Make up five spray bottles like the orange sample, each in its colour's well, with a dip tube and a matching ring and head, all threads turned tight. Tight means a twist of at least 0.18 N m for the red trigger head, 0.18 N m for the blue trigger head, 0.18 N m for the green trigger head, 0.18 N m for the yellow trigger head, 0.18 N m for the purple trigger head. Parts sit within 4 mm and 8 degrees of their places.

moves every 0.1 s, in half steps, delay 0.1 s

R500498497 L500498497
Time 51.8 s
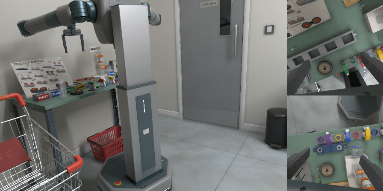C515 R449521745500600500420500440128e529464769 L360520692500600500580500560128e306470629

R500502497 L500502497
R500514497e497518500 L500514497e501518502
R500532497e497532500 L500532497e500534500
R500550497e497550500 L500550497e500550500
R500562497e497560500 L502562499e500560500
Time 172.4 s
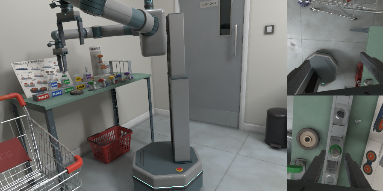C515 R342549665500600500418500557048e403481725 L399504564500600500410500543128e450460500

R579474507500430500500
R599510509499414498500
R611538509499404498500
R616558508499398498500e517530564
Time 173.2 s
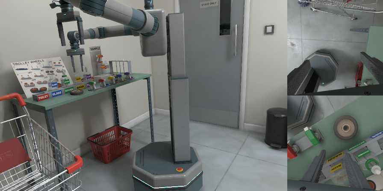C515 R371558667499600500405500468048e408484742 L399504564500600500410500543128e450460500

R601572509499410498500
R584560508499428498500
R562542506499446498500
R539526504500466500500
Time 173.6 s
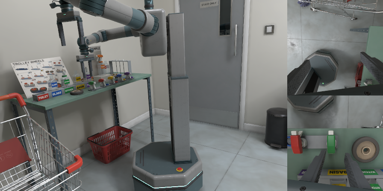C515 R387570668500600500431500428048e411491748 L399504564500600500410500543128e450460500

hold
hold
hold
hold
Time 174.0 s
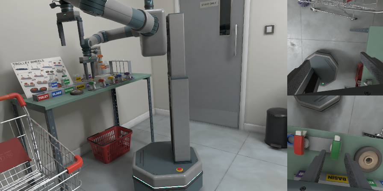C515 R390572668500600500440500420048e411493749 L399504564500600500410500543128e450460500

R501514502
R501528502500500500490
R501546502
R501552502
R503546503
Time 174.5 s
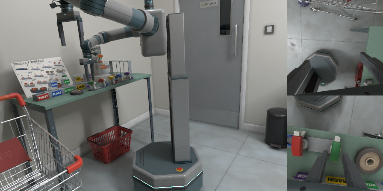C515 R390577668500600500440500420038e411496749 L399504564500600500410500543128e450460500

R503534503
R501518502
R501508502500500500462
hold
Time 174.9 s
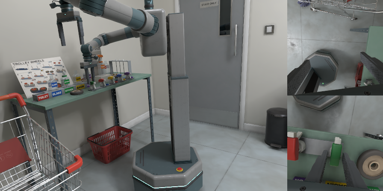C515 R390582668500600500440500420038e412499749 L399504564500600500410500543128e450460500

hold
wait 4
R503486500
R501466502
R496432501500504500500e495458504
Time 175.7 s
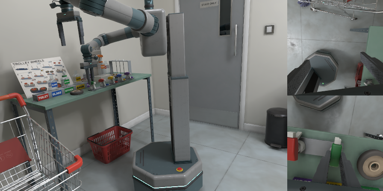C515 R390582668500600500440500420023e412498748 L399504564500600500410500543128e450460500

R487400500500512500500e493438501
R465376498500528500500
R441366497500546500500
R411372496499568498500
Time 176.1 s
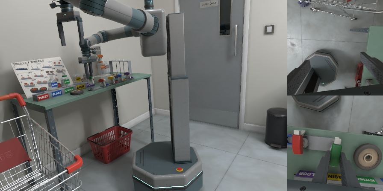C515 R387569668500600500435500424023e411491749 L399504564500600500410500543128e450460500

R391384494500584500500
R378400494500594500500
R371410492501598502500
R367422493500600503500
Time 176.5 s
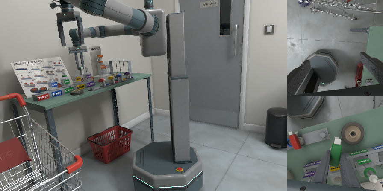C515 R369549666501600500407501463023e407479740 L399504564500600500410500543128e450460500

R370434494500600503500
R381456495500592503500
R398478496501580502500
R428502498501556502500
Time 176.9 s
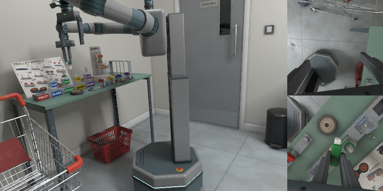C515 R348539665502600500401502516023e404474727 L399504564500600500410500543128e450460500

R456518500501534504500
R480520504501516504500
hold
hold
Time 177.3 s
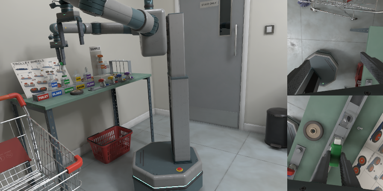C515 R340541665500600500407500535023e403476723 L399504564500600500410500543128e450460500

hold
hold
R503510500
R504522502
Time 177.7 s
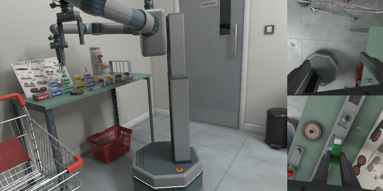C515 R340541665500600500407500536023e403476723 L399504564500600500410500543128e450460500

R504530502
R503528503
R503524503
R503520503
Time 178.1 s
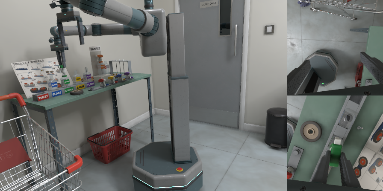C515 R340546665500600500407500536023e403478723 L399504564500600500410500543128e450460500

R503518503
R504514502
R504510502
hold
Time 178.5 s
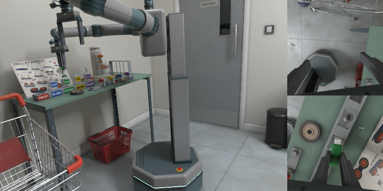C515 R340549665500600500407500536023e403480723 L399504564500600500410500543128e450460500

hold
hold
R501502502499526498500
R501502502499554498500
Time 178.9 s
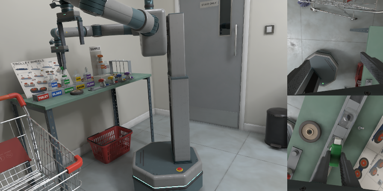C515 R340549665500600500407500536023e403480723 L399504564500600500410500543128e450460500

R503502503500590500500
R504502502500616500500
R504502502500634500500e499494493
R503502503500644500500
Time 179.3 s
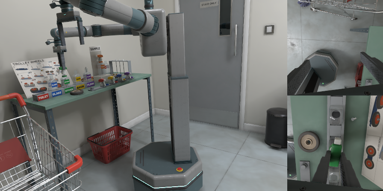C515 R340549665500600500434500575023e403480723 L399504564500600500410500543128e450460500

R503502503500648500500
R503502503500648500500
R503502503500648500500
R503502503500648500500
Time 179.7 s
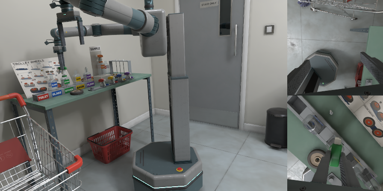C515 R340549665500600500519500598023e403478723 L399504564500600500410500543128e450460500

R503502503500648500500
R503502503500648500500
R503502503500648500500
R503502503500648500500
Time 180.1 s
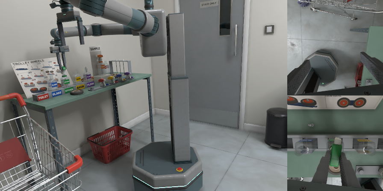C515 R340549665500600500578500562023e403478723 L399504564500600500410500543128e450460500

R503502503500648500500
R503502503500646500500
R503502503500628500500
R504502502500604500500
